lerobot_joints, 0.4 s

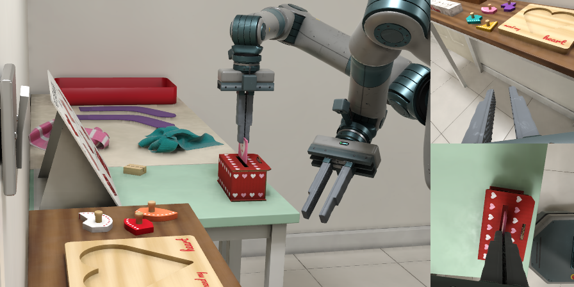R joints 135 67 -123 123 -71 89 -29, 457 -379 135, 0 0 -100, -99 16 0, 2. L joints 123 -2 -118 132 82 -99 164, 502 82 105, 65 47 -60, 60 -80 1, 24. Torso joints 527. Base. Camera 1127 1182 538, -35 -91 -24, -94 35 3
{"right_j1.pos": 135.5, "right_j2.pos": 66.7, "right_j3.pos": -122.7, "right_j4.pos": 123.4, "right_j5.pos": -70.9, "right_j6.pos": 89.2, "right_j7.pos": -29.0, "right_grip.pos": 1, "left_j1.pos": 122.6, "left_j2.pos": -1.8, "left_j3.pos": -117.7, "left_j4.pos": 131.6, "left_j5.pos": 82.0, "left_j6.pos": -99.2, "left_j7.pos": 163.9, "left_grip.pos": 19, "t1.pos": 527.5, "forward.pos": 0.0, "left.pos": 0.0, "turn_left.pos": 0.0}

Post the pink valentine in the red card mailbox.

{"right_j1.pos": 130.9, "right_j2.pos": 67.9, "right_j3.pos": -123.6, "right_j4.pos": 125.5, "right_j5.pos": -75.6, "right_j6.pos": 85.7, "right_j7.pos": -27.9, "right_grip.pos": 0, "left_j1.pos": 122.6, "left_j2.pos": -1.8, "left_j3.pos": -117.8, "left_j4.pos": 131.7, "left_j5.pos": 82.0, "left_j6.pos": -99.2, "left_j7.pos": 163.9, "left_grip.pos": 19, "t1.pos": 527.6, "forward.pos": 0.0, "left.pos": 0.0, "turn_left.pos": 0.0}
